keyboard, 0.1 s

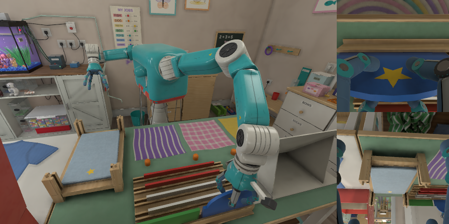R -410 320 852, 17 83 -53, 85 -40 -35, 126, tips 0 -73 123, 72 0 123, 0 72 123, -72 0 123. L 205 438 273, -1 100 0, -52 -1 -86, 44, tips 0 29 123, 29 0 123, 0 -29 123, -29 0 123. Base. Camera 546, 1 50 87, 100 -3 0

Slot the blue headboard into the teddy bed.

L> x8
